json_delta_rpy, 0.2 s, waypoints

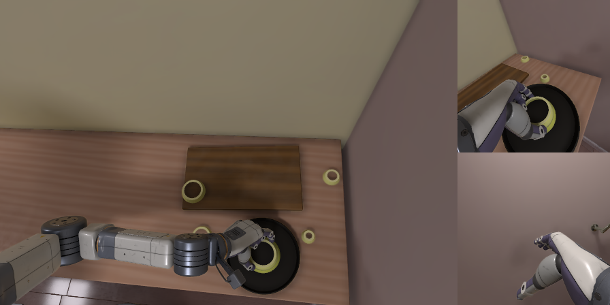R 500 -61 483, 45 89 -8, 89 -44 8, 96, tips 15 -12 123, 21 106 124, 4 106 125, -13 107 122, -28 104 102. L 466 490 38, 38 -17 -91, -40 -92 1, 44, tips 15 -6 124, 14 -87 125, 6 -44 67, -10 -41 60, -21 -40 54. Camera 499 398 858, -20 37 -91, 96 26 -11

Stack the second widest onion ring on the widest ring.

{"right": {"position": {"x": -0.1, "y": -0.2, "z": 0.0}, "rotation": {"roll": 0.0, "pitch": 0.0, "yaw": -0.2}}, "left": {"position": {"x": -0.1, "y": -0.2, "z": -1.0}, "grip": 0.31, "thumb": {"thumb_x": 0.0, "thumb_y": -2.5, "thumb_z": 0.0}, "index": {"index_x": 0.5, "index_y": 2.5, "index_z": 0.0}, "middle": {"middle_x": 0.0, "middle_y": 0.0, "middle_z": -0.1}, "ring": {"ring_x": -0.1, "ring_y": -0.2, "ring_z": -0.2}, "little": {"little_x": 0.0, "little_y": 0.0, "little_z": -1.0}}}
